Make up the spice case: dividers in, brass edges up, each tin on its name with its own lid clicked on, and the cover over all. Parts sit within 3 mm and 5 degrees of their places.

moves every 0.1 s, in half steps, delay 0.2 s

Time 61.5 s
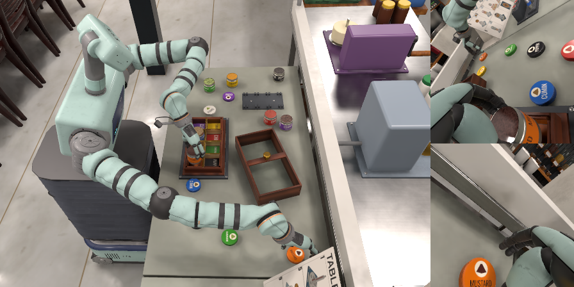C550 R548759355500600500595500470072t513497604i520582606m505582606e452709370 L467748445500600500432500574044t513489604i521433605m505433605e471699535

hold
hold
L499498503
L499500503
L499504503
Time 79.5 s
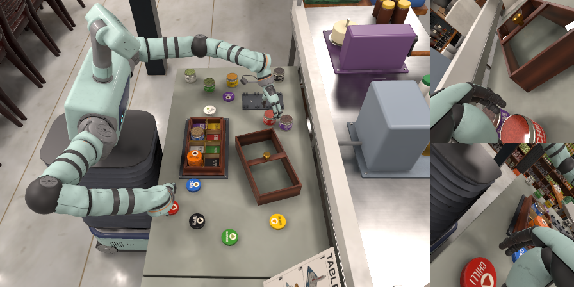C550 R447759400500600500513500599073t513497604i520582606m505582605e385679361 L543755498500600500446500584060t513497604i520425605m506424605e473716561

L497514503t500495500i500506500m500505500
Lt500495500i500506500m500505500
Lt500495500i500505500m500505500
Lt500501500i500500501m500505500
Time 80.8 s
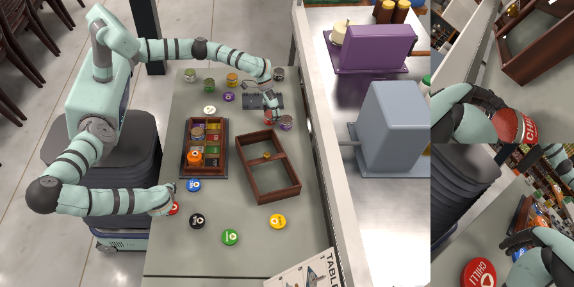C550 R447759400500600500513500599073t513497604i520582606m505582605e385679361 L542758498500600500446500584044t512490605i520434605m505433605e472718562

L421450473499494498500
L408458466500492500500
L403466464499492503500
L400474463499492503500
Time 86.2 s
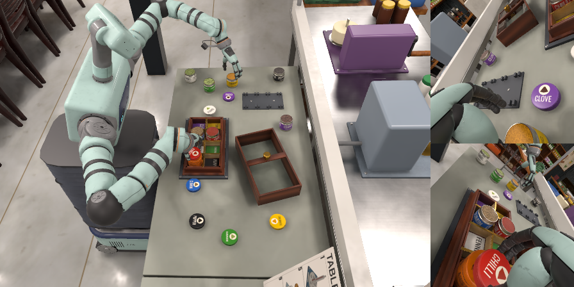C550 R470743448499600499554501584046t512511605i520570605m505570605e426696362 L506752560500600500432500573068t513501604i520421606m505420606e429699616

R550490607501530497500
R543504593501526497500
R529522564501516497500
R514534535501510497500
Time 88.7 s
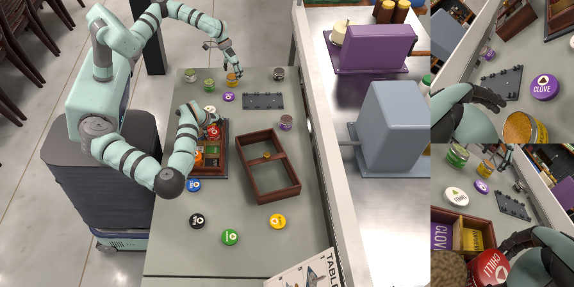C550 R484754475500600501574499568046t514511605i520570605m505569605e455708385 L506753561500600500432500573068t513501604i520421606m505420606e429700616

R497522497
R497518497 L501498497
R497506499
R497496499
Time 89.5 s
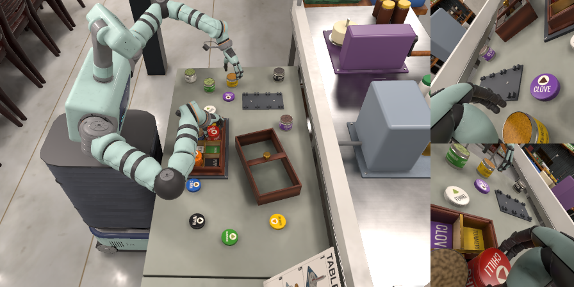C550 R484753475500600501574499568046t514510605i520570605m505569604e454707385 L507753561500600500432500573068t513501604i520421606m505420606e429700616

hold
hold
R500508500t502529493i499485498m500487497 L497510497t500497500i500501500m500502500
R500516500t501510499i500495500m500495499 L494522496t500494500i500503500m500504500
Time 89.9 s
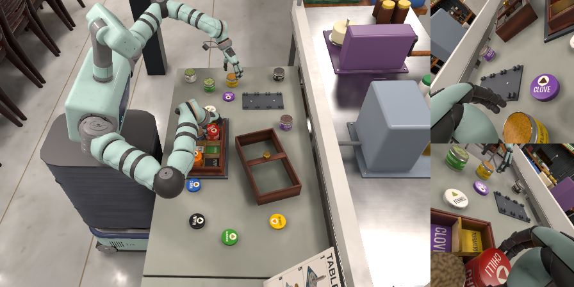C550 R484752475500600501574500568046t513511605i520570605m505569605e455707385 L506753561500600500432500573068t513501604i520421606m505420606e429700616

R500512500t500499500i500501500m500501500 L494526496m500504500
Rt500499500m500501500 L497524497t499495500i500503500m500505500
Rt500499500i499502500m500502500 Lt499495500i500503500m500505500
R499496498t500499500i500503500m500503500 L499502498t500495500m500505500
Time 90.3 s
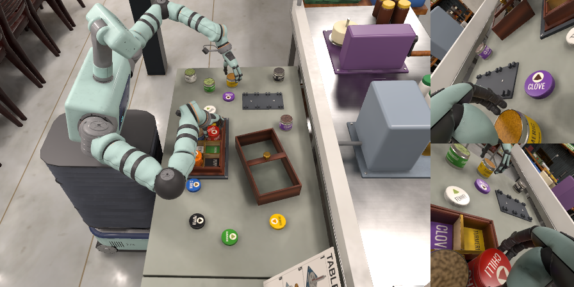C550 R484754475500600501574499568050t513508605i520571605m505570604e455708385 L506759561500600500432500573059t513495604i520424606m505425606e430702616

R497480499t500495499i500506500m500506500 Lt500495500i500503500m500505500
R496464495t500489499i500510500m500511500 Lt500496500i500503500m500505500
R490460484t500489500i500509501m500512501 Lt500501500i500503500m500505500
R485462469500502500500t500493500i500506500m500507500 Lt500501500i500503500m500500499
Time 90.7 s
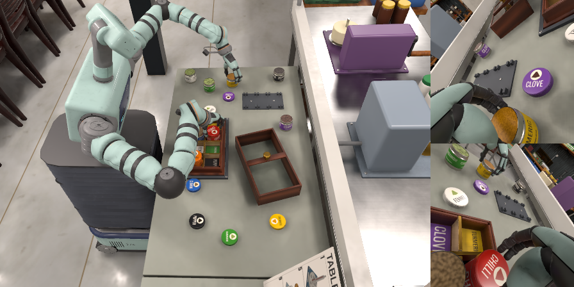C550 R484751475500600501574499568061t513503604i520577605m505576605e454706385 L506759560500600500432500573050t513491604i520428606m505430606e430702616

R477472440500506500500i500501500m500501500 Li500504499
R468484414500510500500t500501500i500499500
R461498395501510502500 Li500505500
R459510387501510502500 L497494497t500493500i499503500m500503500
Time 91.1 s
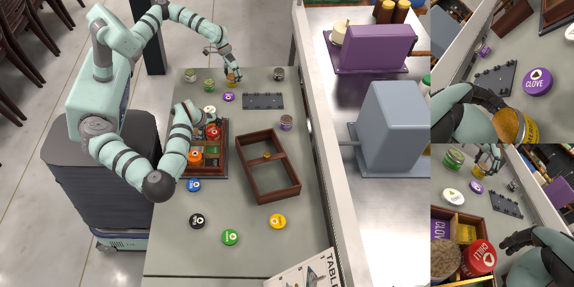C550 R480745463501600501576499564073t513496604i520582605m505582605e444700374 L506759561500600500432500573050t513493604i520431605m505430605e430702616

R456520386498510501500 L493476486t501478497i499509499m500510498
R458526392498510501500 L490456472t503465491i498515497m500516496
R467528410498510501500e398478470 L485454457t503463490i498518497m499517496
R474526431498508501500e423496480 L480464443t503463489i498520496m499519495
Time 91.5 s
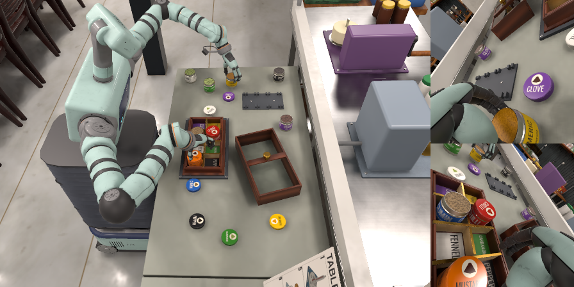C550 R471749438501600501581499559072t513497604i520582605m505582605e417695359 L505755557500600500432500573045t513489604i520433605m505431605e430701616

R477526440e438490492 L480470435
R480530450499504503500 L474470418
R485534463 L466470395t503463488
R490524478500502500500 L462472384e561500462
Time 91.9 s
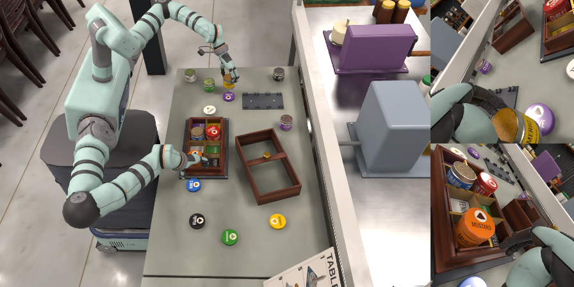C550 R467756425500600500583499555072t513497604i520582606m505582605e402690357 L500748542500600500432500573044t513489605i520433605m504432605e435700613

L460476380
L460482380
R498498501 L460488380
L462494386
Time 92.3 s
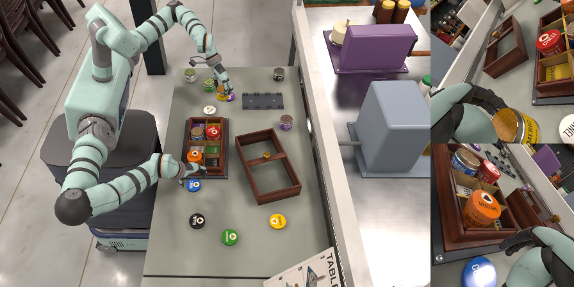C550 R466759422500600500584499554072t513497604i520582606m505582605e400689357 L493744516500600501432500573044t513489605i520433605m504432605e450700602

L466502395
L472514419
L480522448
L490516476
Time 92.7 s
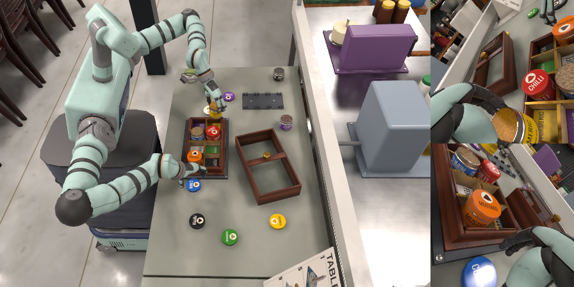C550 R466759422500600500584500554072t513497604i520582606m505582605e400689357 L486745493500600501432500573044t513489605i520433605m504432605e464701585

L494506496
hold
hold
hold
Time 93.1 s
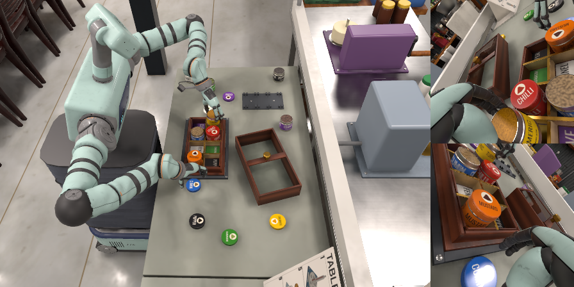C550 R466759422500600500584500554072t513497604i520582606m505582605e400689357 L485748490500600500432500573044t513489605i520433605m504432605e466703582

hold
L499496503
R499498503 L499496504
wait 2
L496500501501500497500
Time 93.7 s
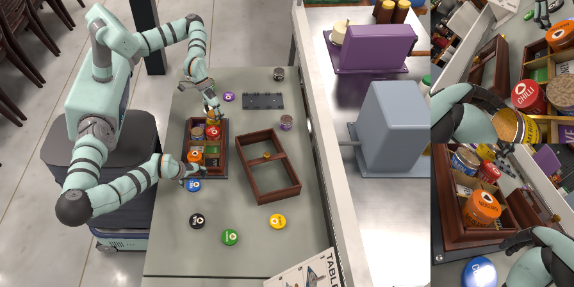C550 R466760422500600501584500554072t513497604i520582606m505582605e401689357 L485748490500600500432500573044t513489605i520433605m504432605e465703582

L494502502502500495500
L494510502
L496518501t502464488m501518495
R497496503 L498526501
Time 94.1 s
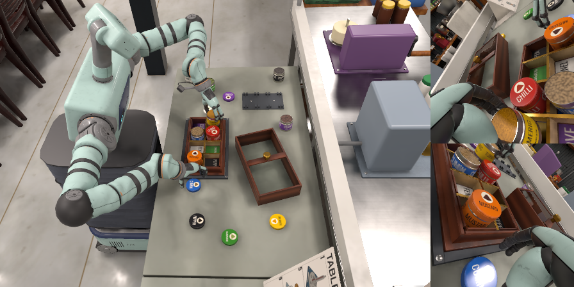C550 R466760422500600501584500554072t513497604i520582606m505582605e401689357 L484749491502600501432501573044t513489605i520433605m504432605e466704582

L498530501
L498524501
L497514503
L497506503
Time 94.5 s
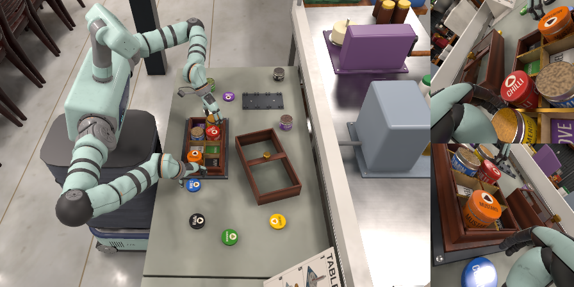C550 R466759422500600500584500554072t513497604i520582606m505582605e401689357 L484755490502600501432501573044t512489604i520433605m505432605e466709582

hold
hold
hold
R499512503t500506500i500496500m500494500 L498498501t501481497i499510499m500510498
R499528503 L498496501t500499500i500500501m500501500
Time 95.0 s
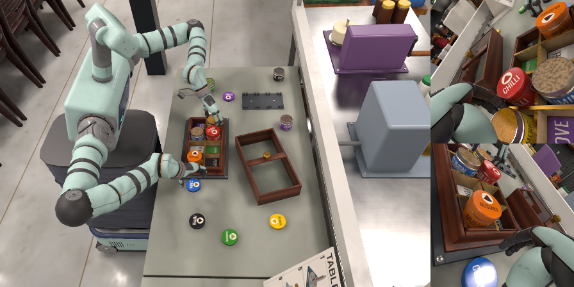C550 R466759422500600500584500554072t513497604i520582606m505582605e401689357 L484756491502600501432501573044t511489604i520433605m505432605e466709582

R499532503500502500500t500506500i500496500 Lt500501500i500499500m500499500
R498528501t500506500i500496500m500495500 Lt500501500i500498500m500498500
R498516501t500506500i500496500m500495500 Lt500501500m500498500
R498506501498500501500t500506500i500495500m500495500 L499494503t500502500i500497500m500497500
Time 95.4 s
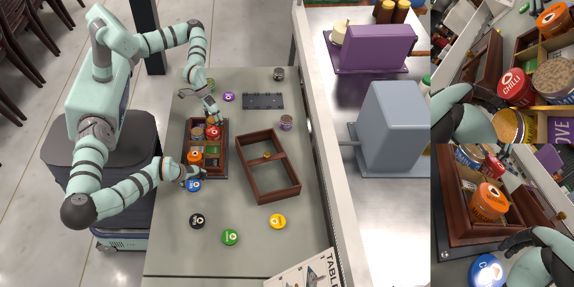C550 R466766423500600501584500554061t513503604i520578606m505576605e403695356 L484756491502600501432501573048t511492604i521432606m505430605e466709582

R498506501t500505500m500495500 L500478500t501508499i500491499m500492500
Rt500505500i500494500m500495500 L499460503t501510499i499488499m500489500
Rt500499500i500494500m501500500 L498454520t501507500i499492500m500492500
Rt500499500i500493500 L496458542i500497500m500498500
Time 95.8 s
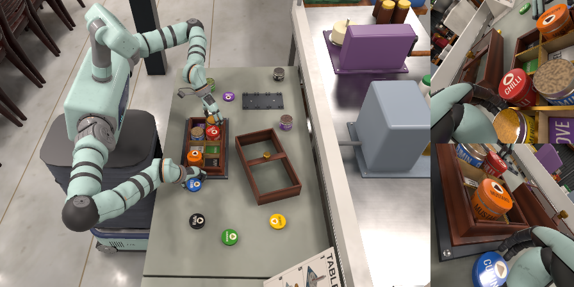C550 R466766423501600501584498554052t513509604i520576605m505571605e403695356 L484753491502600501432501573058t512496604i521426605m505425605e466706582

L494466574
L492474604i500501500
L492484622499500503500t500499500
R496500499i500493501 L492494628
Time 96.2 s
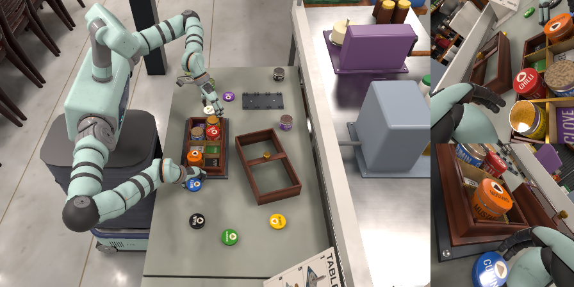C550 R466766423501600501584498554054t513507604i520576605m506572605e403695356 L483745503503600501432501573069t512501604i520421605m505420605e455700597

R496478501 L490502630
R499448504i500493500 L490508630501500502500
R509420520498498501500i500495500 L491514626
R518410540500496500500i500495500 L491522615501500502500
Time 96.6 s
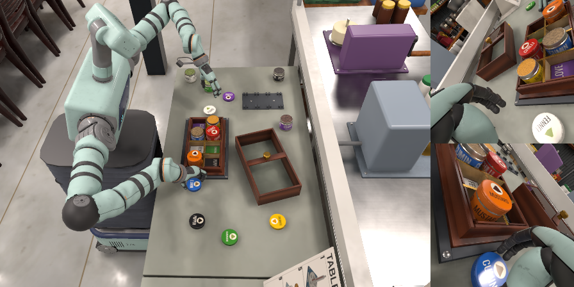C550 R466763423501600501584499554051t513507604i520570605m506572605e402692357 L482745531502600500432501573068t512500604i520421605m505420605e428694615

R528422562500494500500i500495500 L494530585
R534440579500492500500i500495500 L497532552501500502500
R528458594500490500500i500495500 L500522523
R518472602500490500500i500495500 L498506507
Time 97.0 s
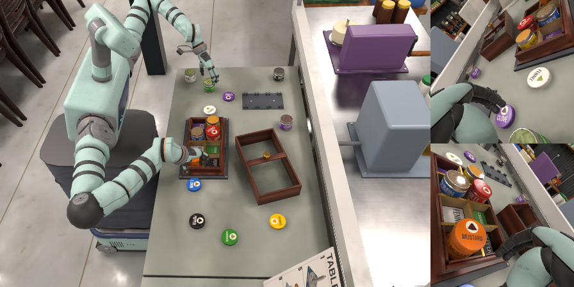C550 R471746434500600500582500557048t513507604i520564605m506572605e416700358 L480751552501600499432501573068t512500604i520421605m505420605e413688618

R503482607500490500500i500496500
R491492609499490498500i500496500
R479502605501490497500i500496500
R472512595502490499500i500496500
